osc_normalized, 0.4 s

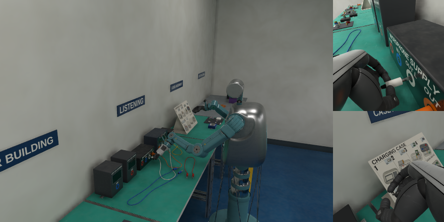R 521 -382 1086, 73 42 -55, 50 -87 0, 7, tips 18 31 106, 18 63 108, 6 44 74. L 637 246 855, 54 3 -84, 6 -100 0, 2, tips 17 -35 106, 19 -58 108, 6 -45 63. Base. Camera -93 1818 1710, 36 -90 -26, -93 -38 1

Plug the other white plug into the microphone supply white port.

[0.000, 0.000, 0.000, 0.000, 0.000, 0.000, 0.84, 0.000, 0.000, 0.000, 0.000, 0.000, 0.000, 0.000, 0.000, 0.000, 0.109, -0.002, -0.001, 0.000, 0.000, 0.000, 1.00, 0.008, -0.051, -0.036, 0.014, 0.048, -0.036, 0.000, 0.000, 0.000, 0.000, 0.000, 0.000]
